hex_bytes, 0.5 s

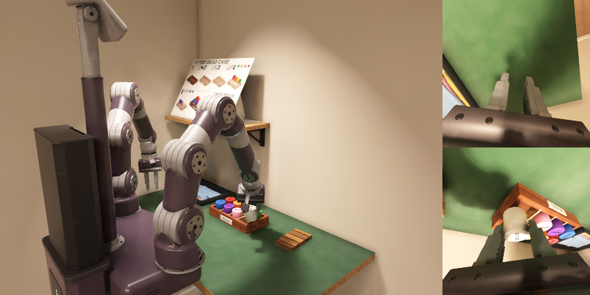R 110 521 1133, 6 86 51, -99 0 12, 43. L -306 511 1354, 4 100 0, -99 4 -16, 27. Base. Camera 613, 0 24 97, 100 0 0

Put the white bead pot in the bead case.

7918AC8767E08037E892F800800800800800800B5C800800800
